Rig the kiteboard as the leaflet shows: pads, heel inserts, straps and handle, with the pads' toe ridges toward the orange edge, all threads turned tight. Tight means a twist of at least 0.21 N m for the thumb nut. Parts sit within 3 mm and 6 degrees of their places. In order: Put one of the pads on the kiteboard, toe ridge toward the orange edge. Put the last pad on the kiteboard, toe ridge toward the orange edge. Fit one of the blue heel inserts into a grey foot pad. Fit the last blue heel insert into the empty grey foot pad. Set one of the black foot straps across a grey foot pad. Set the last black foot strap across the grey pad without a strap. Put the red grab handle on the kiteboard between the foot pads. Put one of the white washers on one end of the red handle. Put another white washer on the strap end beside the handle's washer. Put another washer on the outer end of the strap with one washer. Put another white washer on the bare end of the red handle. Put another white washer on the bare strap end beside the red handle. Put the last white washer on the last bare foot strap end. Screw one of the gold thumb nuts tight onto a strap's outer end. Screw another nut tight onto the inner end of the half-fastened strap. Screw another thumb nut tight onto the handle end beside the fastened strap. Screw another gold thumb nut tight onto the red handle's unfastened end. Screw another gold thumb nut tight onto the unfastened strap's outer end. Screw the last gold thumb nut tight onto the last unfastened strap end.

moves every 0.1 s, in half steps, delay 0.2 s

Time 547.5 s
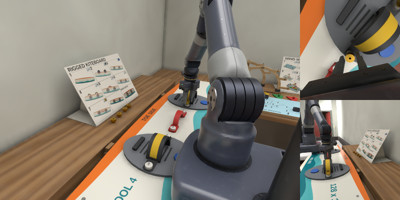C524 R556607481500600499579501561036e555485425

R498500499500384500500
R501498498500384500500
R501498498502382501500
R501498498502382501500
R501498498500382500494
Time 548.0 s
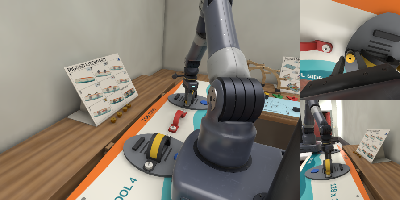C524 R556607481499600499470501595036e555485425

R501500498500382500500
R500500500500392500500
R500498500500432500500
hold
hold
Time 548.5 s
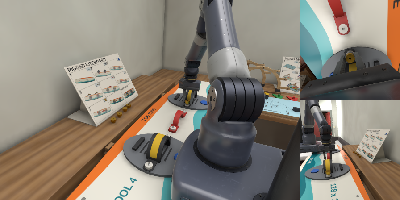C524 R556607481500600499406500533030e555485425

hold
R499500498500548500485
R499500498500598500500
R501500498500614500500
R501500498501618498500
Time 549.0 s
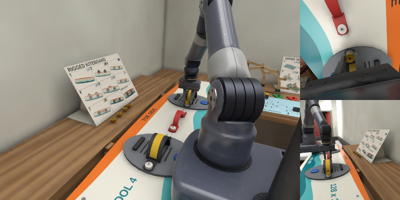C524 R556607481500600499414500551028e555485425

R501500498501616498500
R501500498500618500500
R501500498500616500500
R501500498500616500500
R501500498500618500500
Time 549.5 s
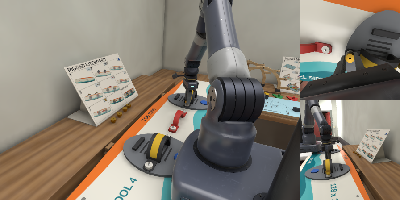C524 R556607481500600499507501600027e555485425

R501500498500616500500
R501500498500618500500
R501500498500618500500
R501500498500618500500
R499500498500618500500
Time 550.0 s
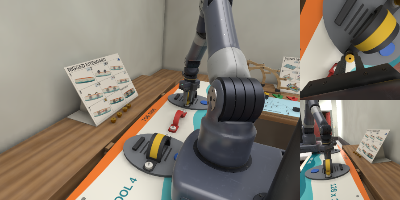C524 R556607481500600499596500529027e555485425

R499500498500616500500
R499500498500618500500
R499500498500616500500
R499500498500616500500
R499500498500616500500
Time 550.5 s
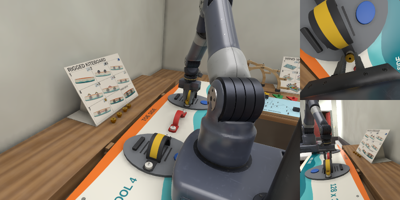C524 R556607481500600499576500435027e555485425

R499500498500620500500
R499500498500618500500
R499500498500616500500
R499500498500616500500
R499500498500616500500
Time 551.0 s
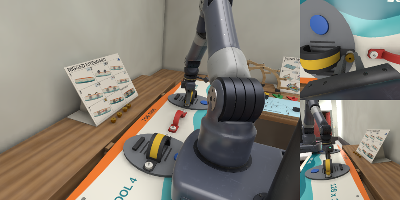C524 R556607481500600499466499406027e555485425

R499500498500618500500
R499500498500604500510
R499500498500522500509
R500500500500432500500
R500498500500394500500
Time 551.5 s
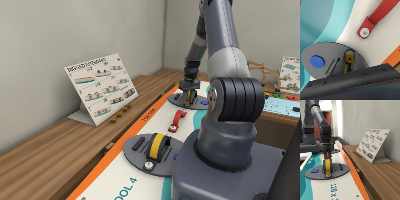C524 R556607481500600499407500463036e555485425

R501498498500384500500
R501498498500384500500
R500498500500384500500
R500498500500386500500
R501500498500388500500
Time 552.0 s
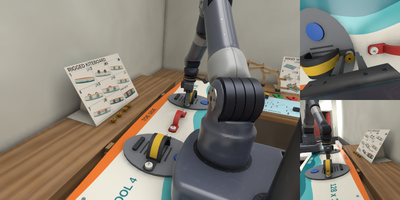C524 R556607481500600499491499400036e555485425

R501500498500384500500
R501498498500386500500
R499498498499386502500
R499500498499388502500
R500500500500386500500
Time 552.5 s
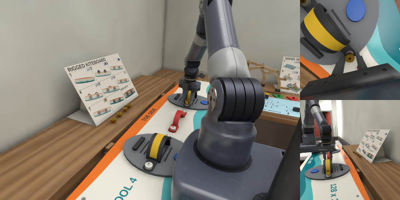C524 R556607481500600499583500444036e555485425

R500498500500386500500
R501498498500384500500
R501500498500384500500
R501498498500388500500
R498498499500388500500
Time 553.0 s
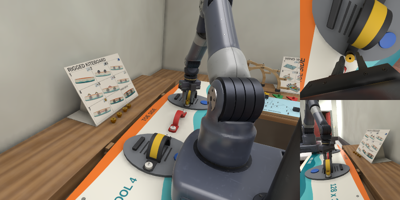C524 R556607481500600499588501547036e555485425

R500498500502384501500
R501500498502384501500
R501500498500386500500
R499498498500384500494
R499498498500386500500
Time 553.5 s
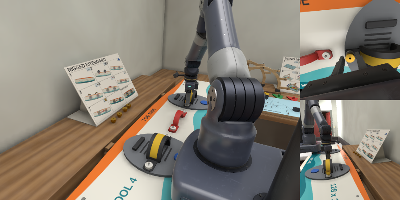C524 R556607481499600500512501599036e555485425

R501498498500394500500
R500500500500434500500
R500500500500476500500
hold
R501498498502500501500
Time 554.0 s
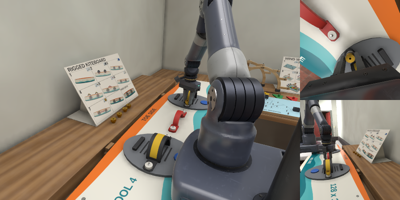C524 R556607481500600499435501576030e555485425

hold
hold
R499500498500550500485
R499500498500600500500
R500500500500618500500
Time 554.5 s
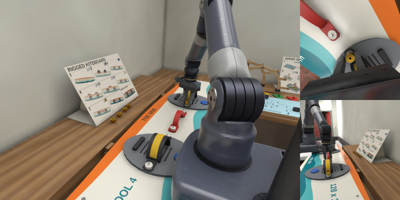C524 R556607481499600500445500584029e555485425

R501500498498616499500
R501500498498618499500
R501500498500618500500
R501500498500618500500
R501500498500618500500
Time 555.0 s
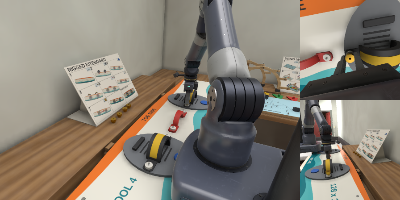C524 R556607481500600500541500591027e555485425

R501500498500616500500
R501500496499618502500
R499500496499618502500
R499500496500616500500
R499500496500596500500
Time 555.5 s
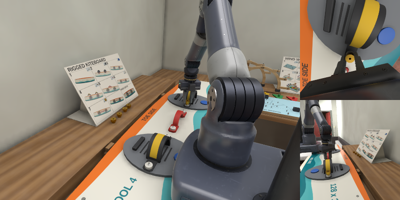C524 R556607481500600500600500491027e555485425

R499500498500578500500
R499500498500568500500
R499500498500566500500
R499500498500566500500
R499498498500566500500
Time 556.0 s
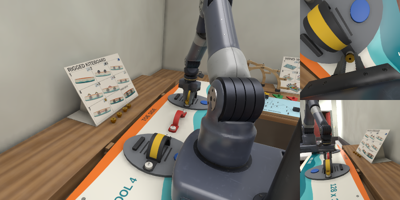C524 R557607481500600499567499425027e555485425

R499498498500566500500
R499498498500564500500
R499498498500566500500
R499498498500566500500
R499498498500568500500
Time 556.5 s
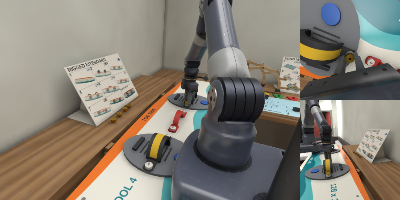C524 R557608481500600499511499401027e555485425

R499498498500566500500
R499498498500548500500
R499498498500532500500
R501498498500496500500
hold
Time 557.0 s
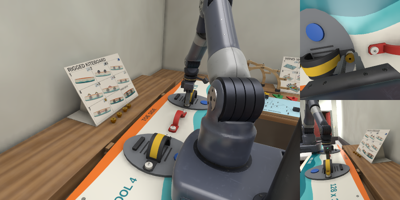C524 R557608481500600499464499407027e555485425

hold
hold
hold
R501500498500510500500
R501502498500520500500
R501502498500518500500
